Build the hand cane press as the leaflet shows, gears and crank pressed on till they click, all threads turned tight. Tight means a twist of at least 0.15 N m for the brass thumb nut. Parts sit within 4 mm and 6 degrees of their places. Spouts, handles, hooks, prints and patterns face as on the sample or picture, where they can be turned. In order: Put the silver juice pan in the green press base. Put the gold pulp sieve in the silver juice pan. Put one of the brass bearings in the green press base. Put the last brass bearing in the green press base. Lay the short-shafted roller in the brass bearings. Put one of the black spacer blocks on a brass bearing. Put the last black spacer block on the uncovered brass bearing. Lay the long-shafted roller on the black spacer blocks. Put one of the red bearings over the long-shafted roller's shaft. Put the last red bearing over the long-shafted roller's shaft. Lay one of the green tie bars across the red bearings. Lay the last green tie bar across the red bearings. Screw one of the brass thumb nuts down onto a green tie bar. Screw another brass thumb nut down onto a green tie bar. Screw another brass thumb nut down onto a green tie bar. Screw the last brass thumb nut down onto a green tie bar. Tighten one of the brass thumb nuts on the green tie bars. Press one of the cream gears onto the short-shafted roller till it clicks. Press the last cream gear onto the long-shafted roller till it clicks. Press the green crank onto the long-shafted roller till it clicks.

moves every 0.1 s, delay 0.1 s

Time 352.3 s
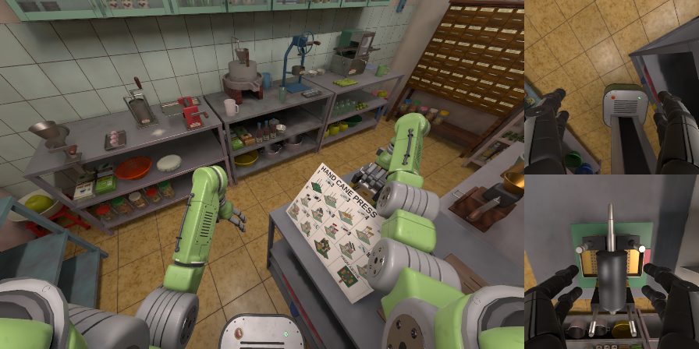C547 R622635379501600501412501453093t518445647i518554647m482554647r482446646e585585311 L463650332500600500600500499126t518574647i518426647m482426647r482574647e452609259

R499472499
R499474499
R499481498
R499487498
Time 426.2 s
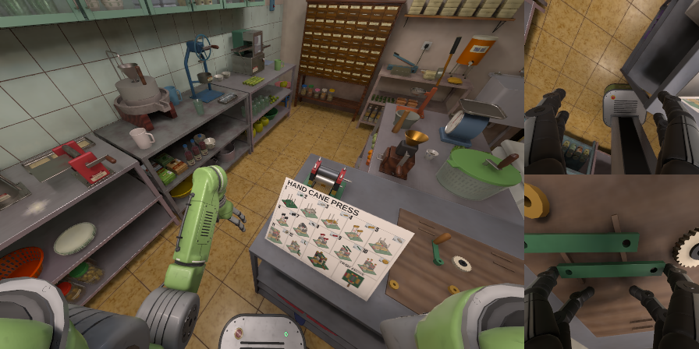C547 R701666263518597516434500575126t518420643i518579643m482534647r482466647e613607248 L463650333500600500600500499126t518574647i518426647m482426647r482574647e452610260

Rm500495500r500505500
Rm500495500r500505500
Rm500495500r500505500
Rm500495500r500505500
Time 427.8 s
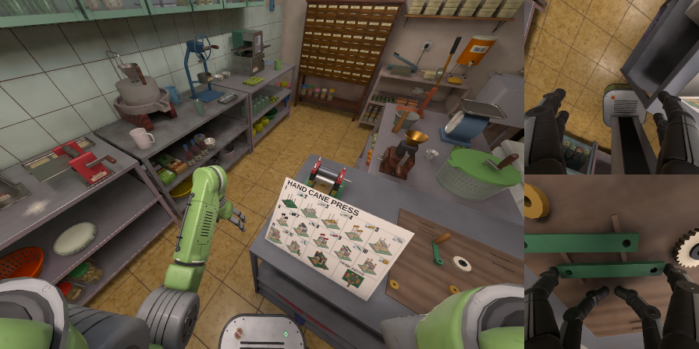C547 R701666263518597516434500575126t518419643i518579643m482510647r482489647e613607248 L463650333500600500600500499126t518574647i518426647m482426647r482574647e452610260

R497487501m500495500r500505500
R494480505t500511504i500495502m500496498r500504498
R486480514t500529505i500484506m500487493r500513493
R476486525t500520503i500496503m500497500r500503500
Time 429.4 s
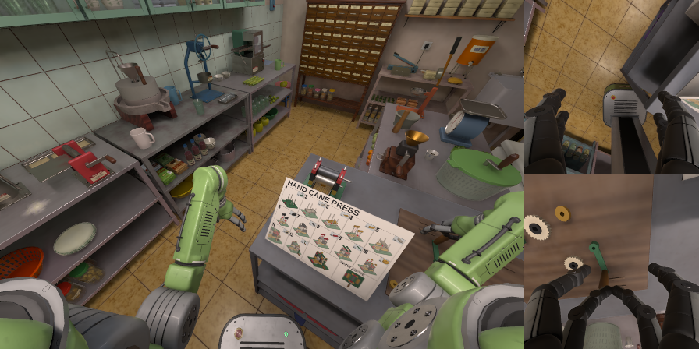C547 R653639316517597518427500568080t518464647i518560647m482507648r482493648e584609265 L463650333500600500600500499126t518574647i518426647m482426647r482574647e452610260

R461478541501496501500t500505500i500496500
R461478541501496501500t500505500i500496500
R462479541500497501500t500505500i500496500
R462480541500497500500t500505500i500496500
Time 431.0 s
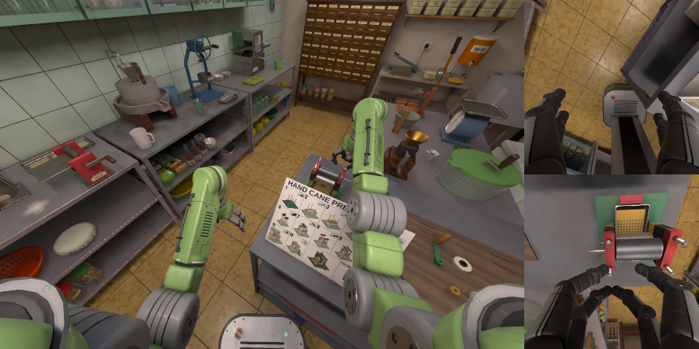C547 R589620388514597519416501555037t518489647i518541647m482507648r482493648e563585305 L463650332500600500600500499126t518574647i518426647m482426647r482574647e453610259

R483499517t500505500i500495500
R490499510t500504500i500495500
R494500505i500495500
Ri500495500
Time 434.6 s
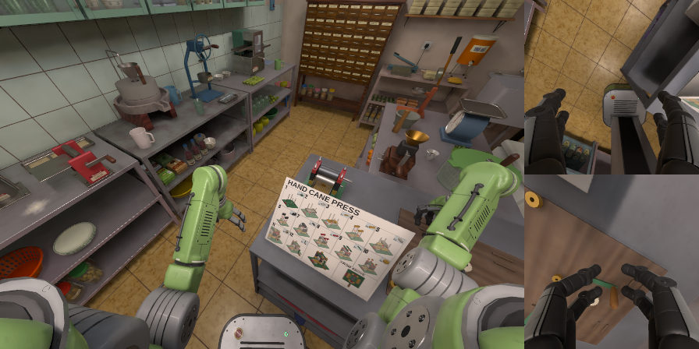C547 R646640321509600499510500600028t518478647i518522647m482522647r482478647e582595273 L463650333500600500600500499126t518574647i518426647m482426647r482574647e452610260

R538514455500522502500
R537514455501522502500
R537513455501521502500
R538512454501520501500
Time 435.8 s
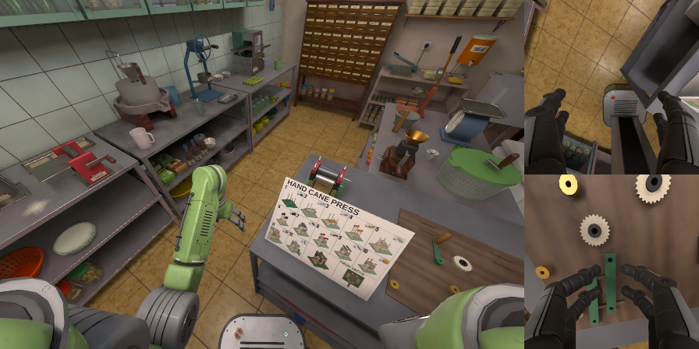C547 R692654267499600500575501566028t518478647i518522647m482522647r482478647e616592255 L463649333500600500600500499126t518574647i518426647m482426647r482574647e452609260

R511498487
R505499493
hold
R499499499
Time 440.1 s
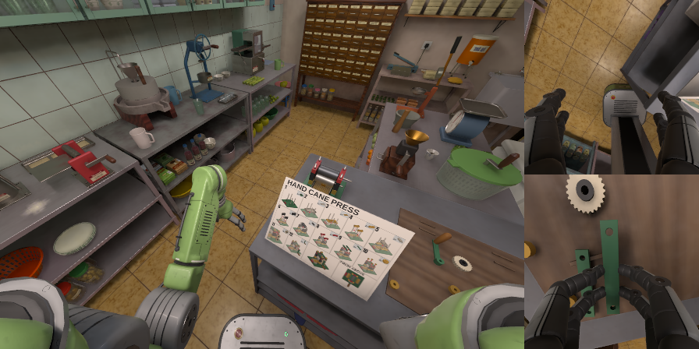C547 R700659259500600500575500566014t518485646i518515646m482516646r482486646e624589251 L463649333500600500600500499126t518574647i518426647m482426647r482574647e452609260

hold
hold
R496498502
R492497506
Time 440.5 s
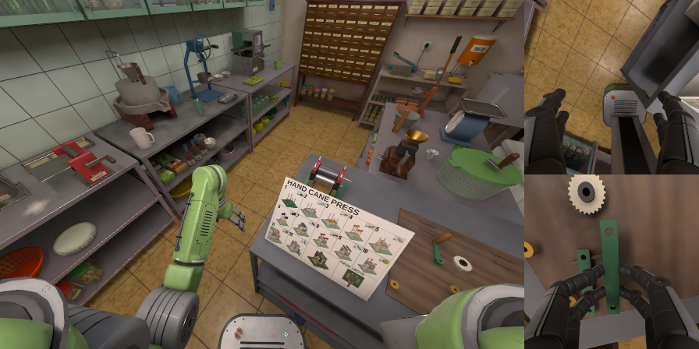C547 R700658259500600500575500566014t518485646i518515646m482516646r482486646e623589251 L463649333500600500600500499126t518574647i518426647m482426647r482574647e452609260

R486497513
R480497520
R473495528500499500500
R467492534e474514515
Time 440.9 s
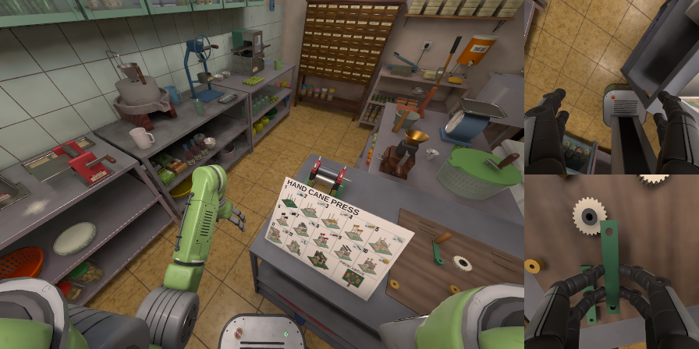C547 R695657264500600500575500566014t518485646i518515646m482516646r482486646e618593253 L463649333500600500600500499126t518574647i518426647m482426647r482574647e452609260

R463489539500498501500e472514516
R460487542500497501500
R459484543500497501500
R459482543500497501500
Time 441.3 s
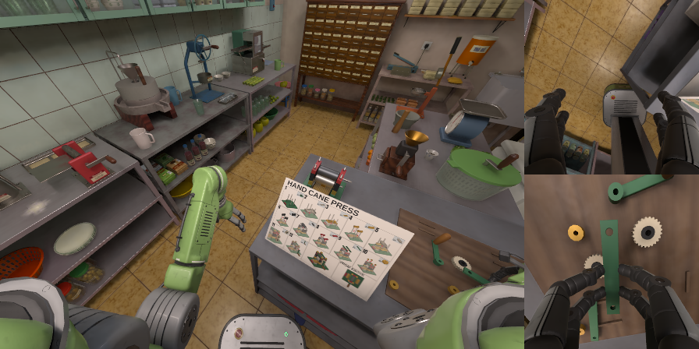C547 R678654283500600500573500568014t518485646i518515646m482516646r482486646e606599260 L463650333500600500600500499126t518574647i518426647m482426647r482574647e452610260

R460480543500497501500
R460479543500497501500
R460478543501497501500
R461477542501497501500i500455467m500457471r500542471
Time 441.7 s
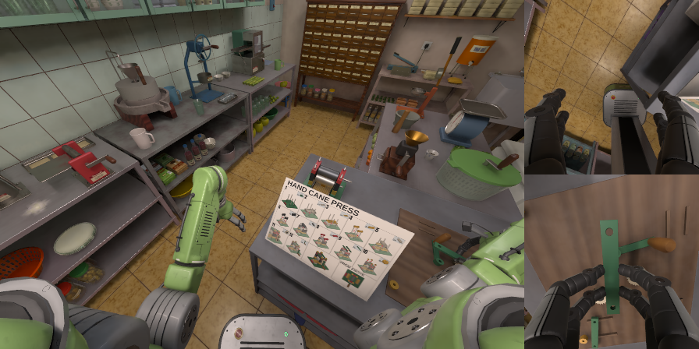C547 R663646299501600499570500571014t518485646i518515646m482516646r482486646e595597266 L463650333500600500600500499126t518574647i518426647m482426647r482574647e452610260

R460477542500497501500
R460477543500496501500
R460478543500496501500e487490518
R461478543500497501500e488492519
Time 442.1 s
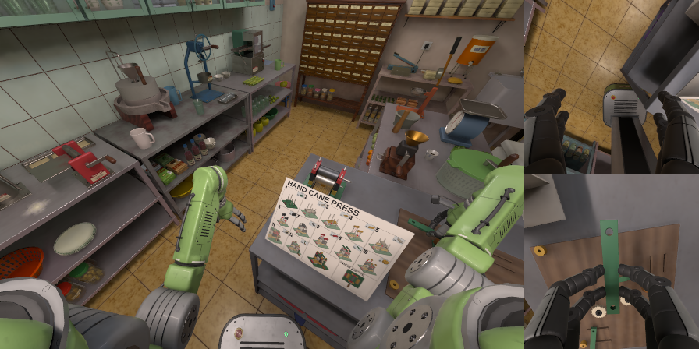C547 R645636320500600499566500575014t518485646i518515646m482516646r482486646e586591272 L463650333500600500600500499126t518574647i518426647m482426647r482574647e452610260

R460479543500497501500e489492521
R460480543501496500500
R460483543501496500500
R459483543500496501500e489488525
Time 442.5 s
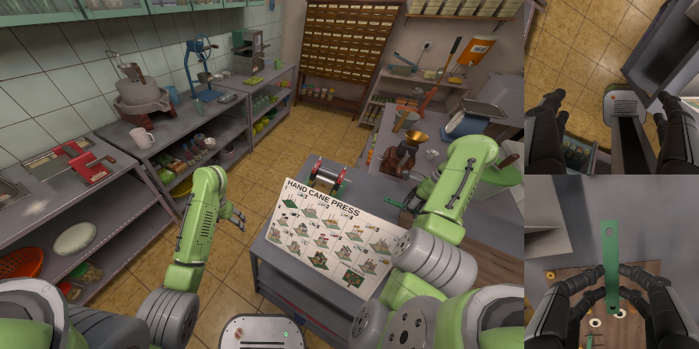C547 R628628339501600499562500578014t518485646i518515646m482516646r482486646e581588281 L463650332500600500600500499126t518574647i518426647m482426647r482574647e452610259

R458486543500497501500e489490527
R459489544501497500500e488491527
R459492544501497500500e487491528
R458495544501497500500
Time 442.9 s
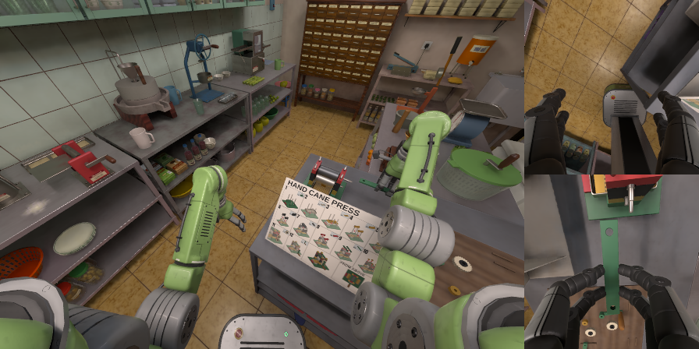C547 R612623356500600499559501581014t518485646i518515646m482516646r482486646e576583292 L463650332500600500600500499126t518574647i518426647m482426647r482574647e452609259

R458497544501497500500
R458498543e486495533
R461498541501498500500e487497532 Le500500502
R466498537
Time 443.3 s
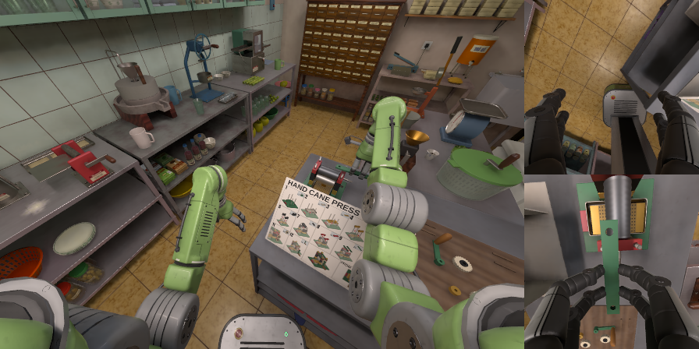C547 R593622377500600499555501583014t518485646i518515646m482516646r482486646e570578305 L463649332500600500600500499126t518574647i518426647m482426647r482574647e452609259

R472498530
R478499522
R486498514
R492498508
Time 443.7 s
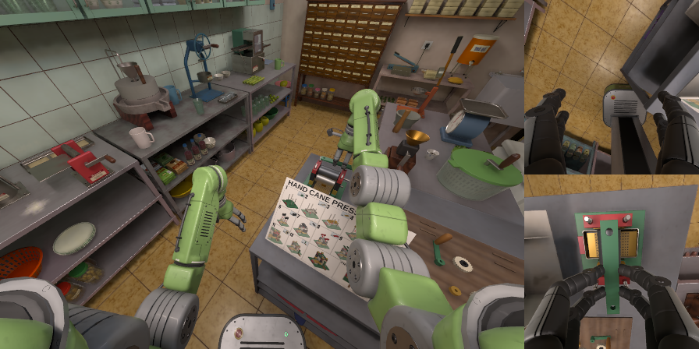C547 R581622389501600499554501584014t518485646i518515646m482516646r482486646e565575315 L463650332500600500600500499126t518574647i518426647m482426647r482574647e453609259

R496498503
hold
hold
hold
hold
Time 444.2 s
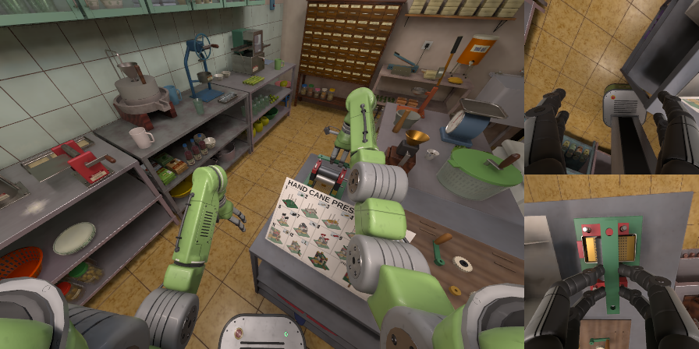C547 R580622391501600499554500584014t518485646i518515646m482516646r482486646e564573317 L463649332500600500600500499126t518574647i518426647m482426647r482574647e452609259

hold
Ri500454466r500542472
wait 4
R500499498
hold
hold
hold
R500499500
R501500504501500501500
R503502508
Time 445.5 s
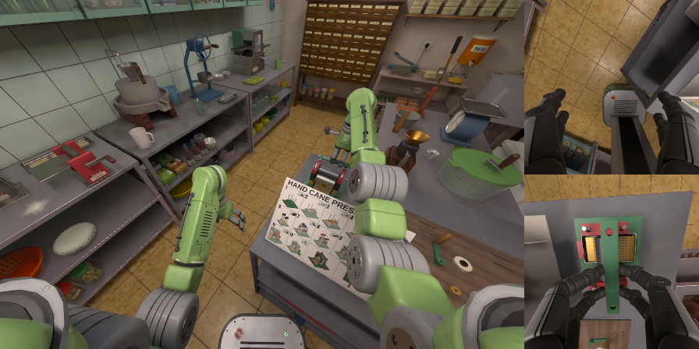C547 R580622391501600499554500584014t518485646i518515646m482516646r482486646e564574317 L463649332500600500600500499126t518574647i518426647m482426647r482574647e452609259

R504503509502500500500
R503503507502501500500
R501503504
R500503501501500500500
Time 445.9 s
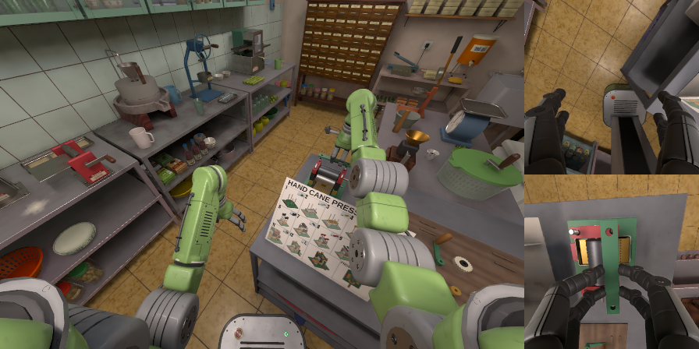C547 R582624396499600501555499584014t518485646i518515646m482516646r482486646e566573320 L463650332500600500600500499126t518574647i518426647m482426647r482574647e452609259

R499503499
R499504498
R499504498
R499503498
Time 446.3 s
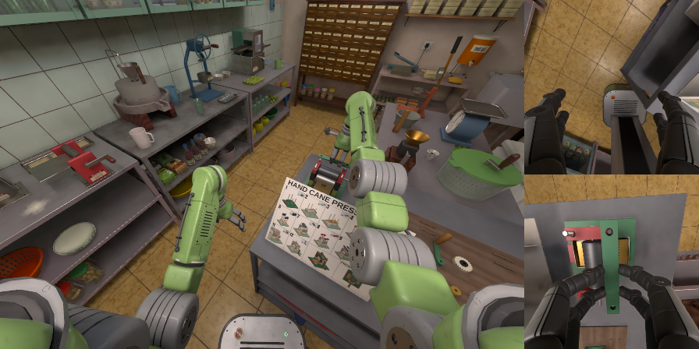C547 R582626396499600502555499584014t518485646i518515646m482516646r482486646e566574320 L463649332500600500600500499126t518574647i518426647m482426647r482574647e453609259

R499501498
Rt500532480r500542473
hold
hold
R500501498
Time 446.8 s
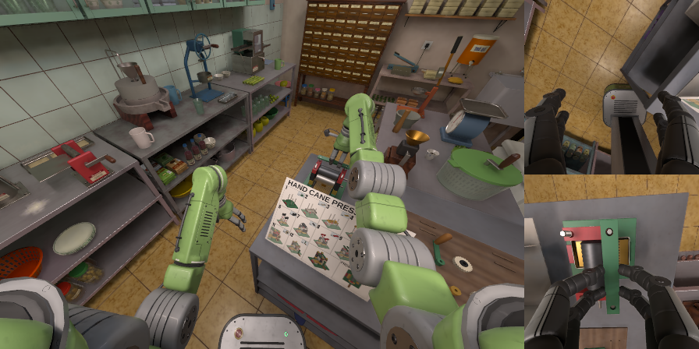C547 R582628396499600502555499584014t518485645i518515646m482516646r482486646e566575320 L463649332500600500600500499126t518574647i518426647m482426647r482574647e452609259

R500503498
R499506498
R499507498
R499506498
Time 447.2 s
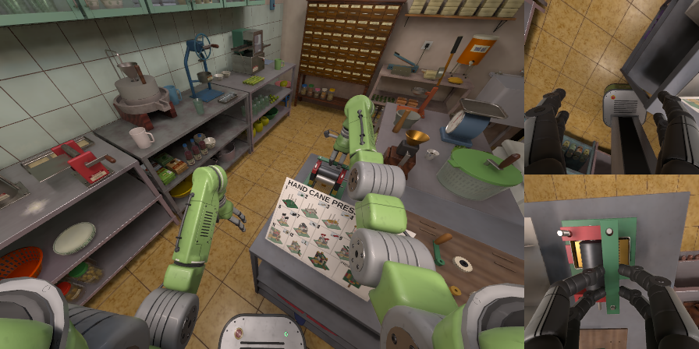C547 R582629396500600502555499584014t519485645i518515646m482516646r482486646e566576320 L463649332500600500600500499126t518574647i518426647m482426647r482574647e453609259

R499503498
R499501498
hold
hold
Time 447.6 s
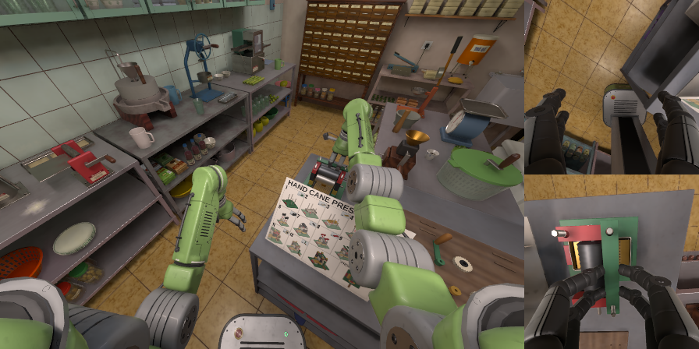C547 R582632396499600502555499584014t519485645i518515646m482516646r482486646e566577320 L463649332500600500600500499126t518574647i518426647m482426647r482574647e452609259

R499499498t500518492i500474487m500476489r500523490
Rt500499500i500499500m500499500r500501500
Ri500501500m500501500r500499500
R499500498t500498500r500499500
Rt500498500i500500499m500500499r500498500
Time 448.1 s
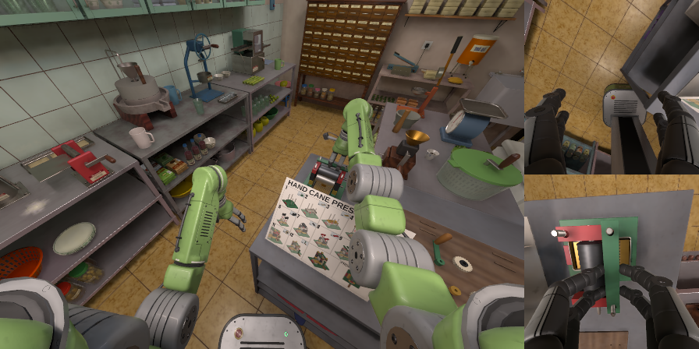C547 R582632396500600502555499584018t519484646i518518647m482518647r482484646e566577320 L463649332500600500600500499126t518574647i518426647m482426647r482574647e452609259

Rt500497500i500501499m500501499r500497500
Rt500493501i500505500m500504500r500492501
Rt500491502i500506500m500504500r500491501
Rt500490502i500504500r500490501
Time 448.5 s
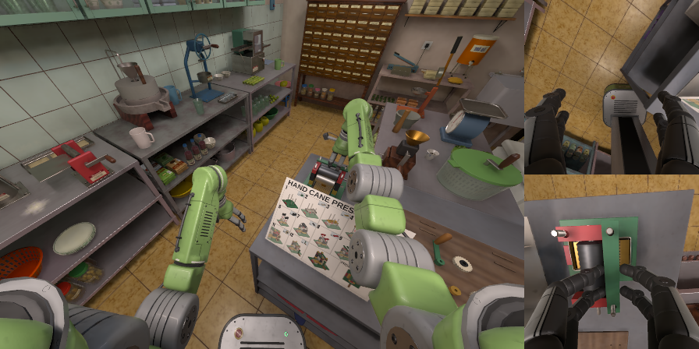C547 R582632396499600502555499584022t518483645i518520647m482520646r482483645e566577320 L463649332500600500600500499126t518574647i518426647m482426647r482574647e453609259

Rt500490502i500501500m500501500r500491501
R499500497t500490502r500492501
R499498497t500491502r500493502
R499495498t500496502r500497501
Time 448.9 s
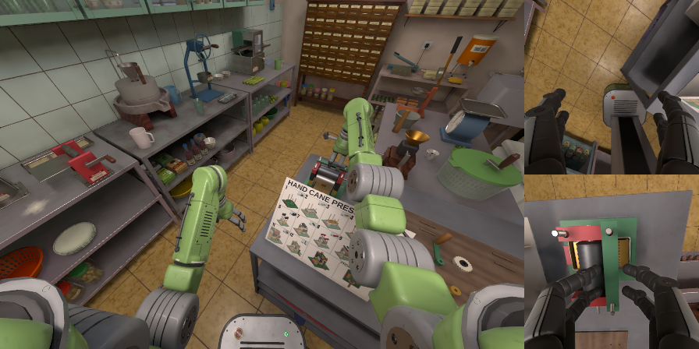C547 R582631397499600502555499584030t518478645i518524647m482523646r482477646e566577320 L463649332500600500600500499126t518574647i518426647m482426647r482574647e452609259

R499491498t500504499i500493498m500493498r500506499
R499484498t500515496i500482494m500483495r500518495
R499480498t500521493i500474489m500474490r500527490
R500481498t500498501i500507502m500507502r500496502e500489503
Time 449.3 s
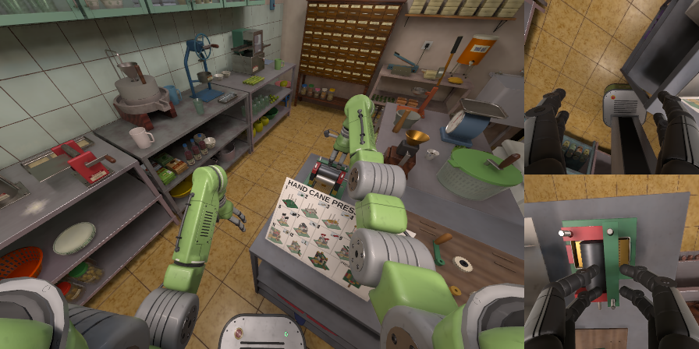C547 R582628396499600502555499584021t518479645i518516645m482516644r482481645e566575320 L463649332500600500600500499126t518574647i518426647m482426647r482574647e452609259

R500487498e501492502
R499492499e500494501
Rt500496501r500494501e500497501
hold
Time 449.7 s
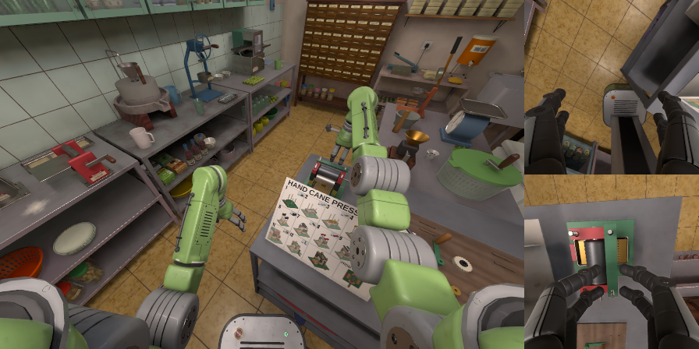C547 R582622396499600502555499584026t518478646i518521646m482521646r482479647e566571320 L463650332500600500600500499126t518574647i518426647m482426647r482574647e453609259

hold
R500498498
R501498496t500502499i500497499m500497499r500503499
R503499493t500505499i500492498m500492498r500508498
R507500487t500501500i500498500m500498500r500502500
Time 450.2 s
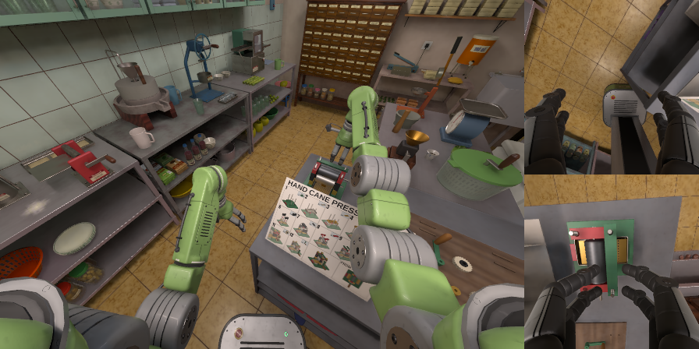C547 R582622396499600502555499584030t518477646i518523646m482523646r482477646e566571320 L463650332500600500600500499126t518574647i518426647m482426647r482574647e453609259

R513500481t500499501i500502501m500502501r500498501
R519501474i500504501
R524501466499501500500m500503501e510517479
R529503459499502500500
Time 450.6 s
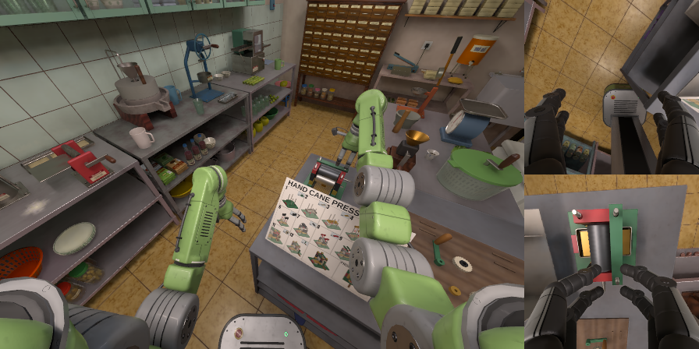C547 R588622389499600502555498584026t518478646i518521646m482521646r482479646e568576314 L463650332500600500600500499126t518574647i518426647m482426647r482574647e453609259

R533505455499502500500
R535506453499503500500
R535507452499503500500
R535509451499503500500
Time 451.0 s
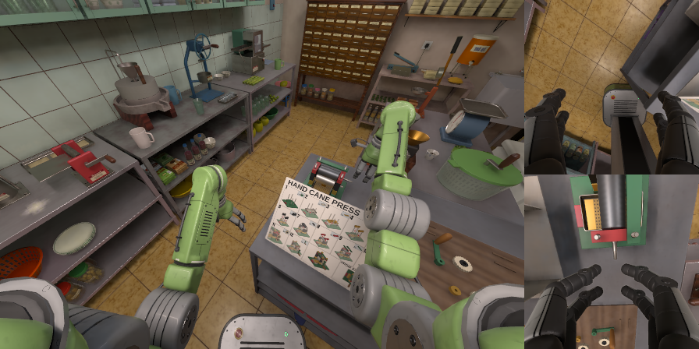C547 R601624371500600502558498582028t518478647i518522646m482522647r482478647e573583301 L463649332500600500600500499126t518574647i518426647m482426647r482574647e452609259

R535510452499503500500
R535511452499503500500
R535512452499503500500
R535512452499503500500e509506474
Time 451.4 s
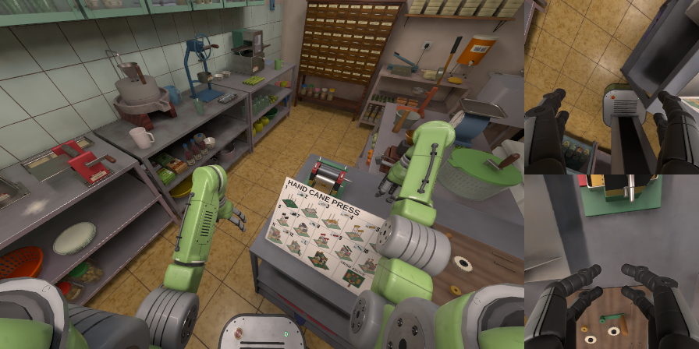C547 R617628351500600502561498579028t518478647i518522646m482522647r482478647e577589287 L463649332500600500600500499126t518574647i518426647m482426647r482574647e452609259

R535512453499503500500
R535513453499503500500
R534514453499504500500
R534513453499504499500
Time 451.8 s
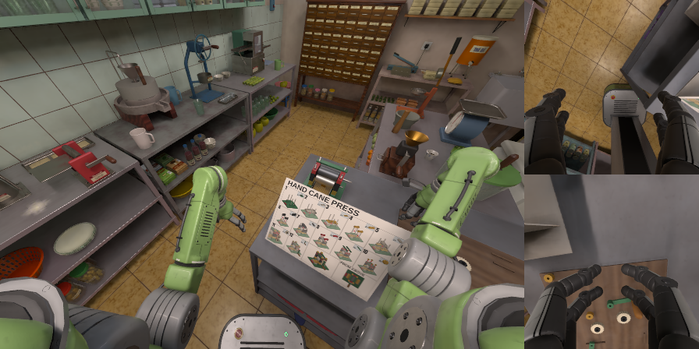C547 R632635331499600502565499576028t518478647i518522646m482522647r482478647e581594276 L463650333500600500600500499126t518574647i518426647m482426647r482574647e452610260

R534513453499503499500
R534512453499503500500
R534512453499504500500e516511485
R534512453500504499500e517513485 Le500501501
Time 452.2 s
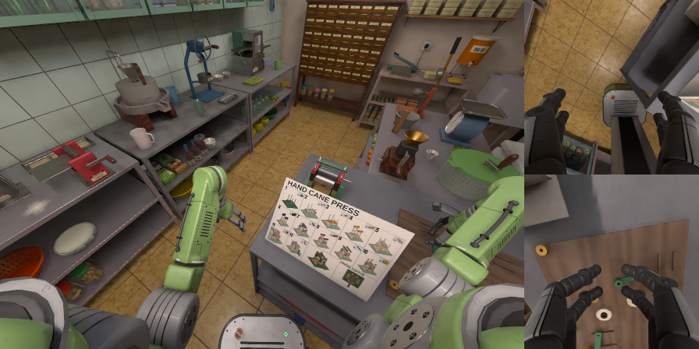C547 R648641311499600501569500573028t518478647i518522646m482522647r482478647e586598268 L463650333500600500600500499126t518574647i518426647m482426647r482574647e452610260

R534512453500503499500e518510485
R535510453499503499500e520507486 Le500499501
R534510453499503499500
R534509453500503499500
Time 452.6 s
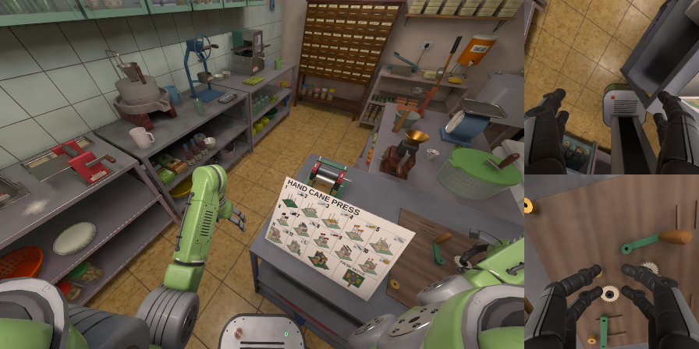C547 R663645291499600501572500569028t518478647i518522646m482522647r482478647e594601262 L463649333500600500600500499126t518574647i518426647m482426647r482574647e452609260

R535509453500503499500
R535507453
R535506453499502499500
R533505455
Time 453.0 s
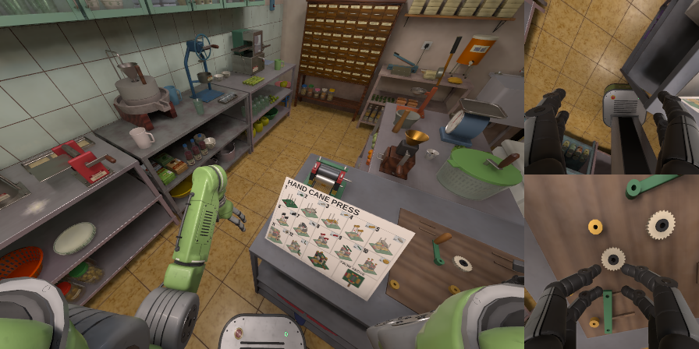C547 R678650270499600501575500566028t518478647i518522646m482522647r482478647e605601255 L463649333500600500600500499126t518574647i518426647m482426647r482574647e452609260

R531503458500502499500
R526501464
R521499471
R514499480
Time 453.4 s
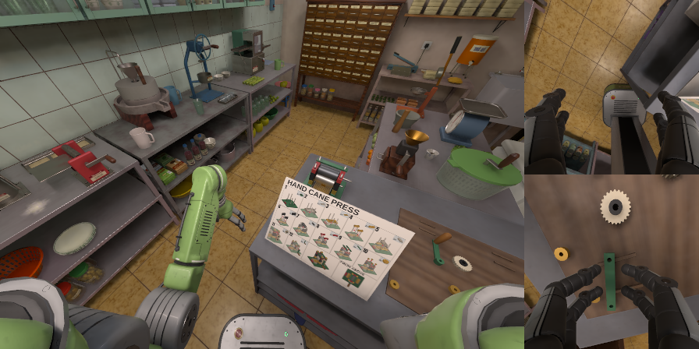C547 R692652253498600501577501564028t518478647i518522646m482522647r482478647e616597248 L463649333500600500600500499126t518574647i518426647m482426647r482574647e452609260

R509499488
R504499493
hold
hold
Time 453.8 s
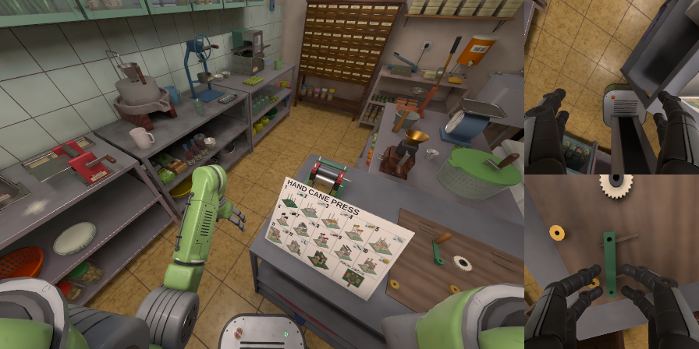C547 R697652246499600500576501564028t518478647i518522646m482522647r482478647e620594245 L463649333500600500600500499126t518574647i518426647m482426647r482574647e452609260

R499499500
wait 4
R499499500
hold
R498499500
hold
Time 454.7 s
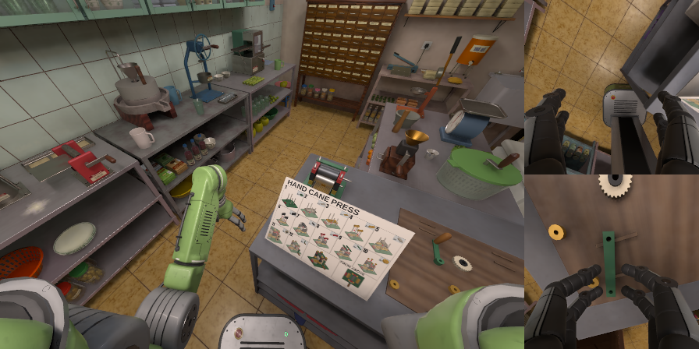C547 R697652246499600500576500564028t518478647i518522646m482522647r482478647e620594245 L463649333500600500600500499126t518574647i518426647m482426647r482574647e452609260

hold
R498503500
R496508501
R494514502
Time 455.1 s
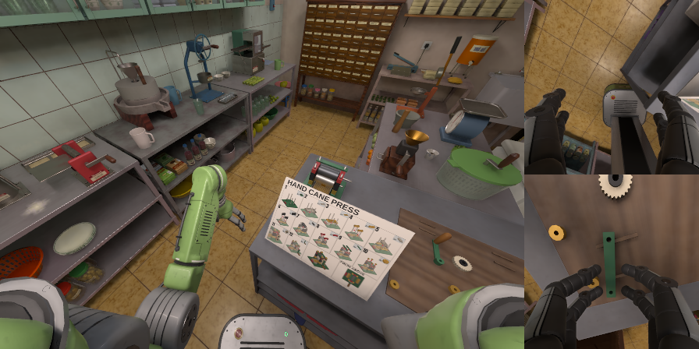C547 R696653247500600500577500564028t518478647i518522646m482522647r482478647e620595245 L463649333500600500600500499126t518574647i518426647m482426647r482574647e452609260

R494519502
R495520501500499499500
R497518500
R498514499
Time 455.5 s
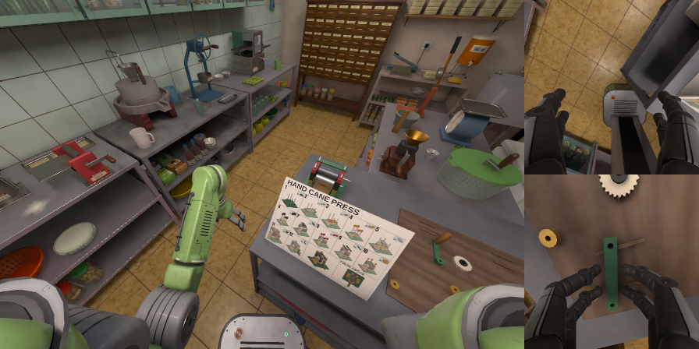C547 R695659247499600500576500565028t518478647i518522646m482522647r482478647e617599245 L463649333500600500600500499126t518574647i518426647m482426647r482574647e452609260

R499509499
R499504499
hold
R499499499
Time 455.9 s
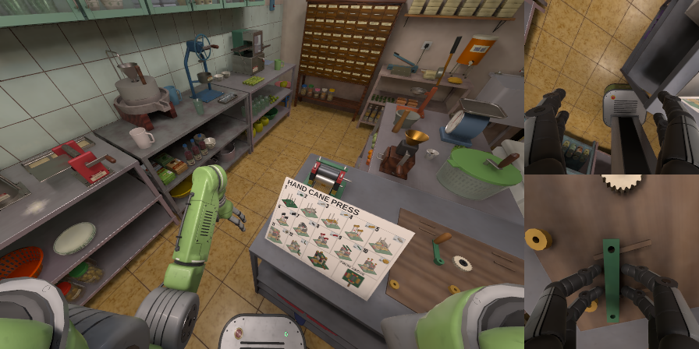C547 R694665248500600500576500565028t518478647i518522646m482522647r482478647e617602245 L463649333500600500600500499126t518574647i518426647m482426647r482574647e452609260

hold
Rt500503500i500498500m500497500r500503500
Rt500505500i500492500m500495500r500505500
Rt500505500i500496500m500495500r500505500
Rt500505500i500495500m500494500r500505500
Rt500501500i500501500m500494500r500505500
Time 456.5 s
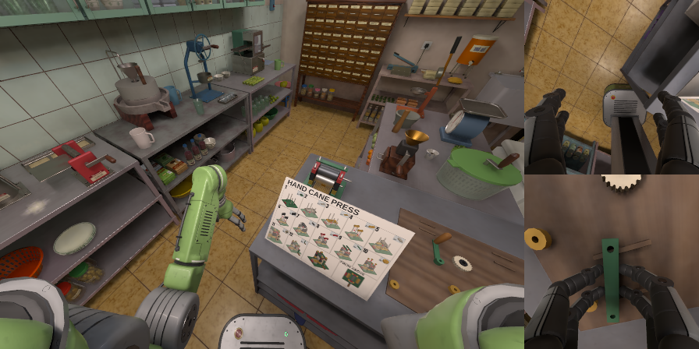C547 R694665247500600500576500565020t518482647i518518647m482518647r482482647e617602245 L463649333500600500600500499126t518574647i518426647m482426647r482574647e452609260

Rt500507497i500489496m500489496r500510496
Rt500520491i500471486m500472486r500527486
Rt500530483i500458473m500459472r500541473
Rt500531481i500457470m500457469r500543470
